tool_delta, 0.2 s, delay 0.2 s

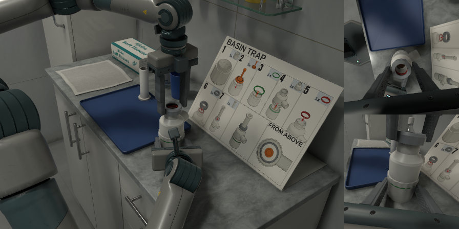R 10 631 831, -10 33 94, 99 0 10, 71. L 10 507 831, 0 100 0, 82 -1 57, 64. Base. Camera 660, 1 54 84, 100 -2 0

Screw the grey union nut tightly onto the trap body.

R500500500500500500490 L500499500500499591481 B500500500
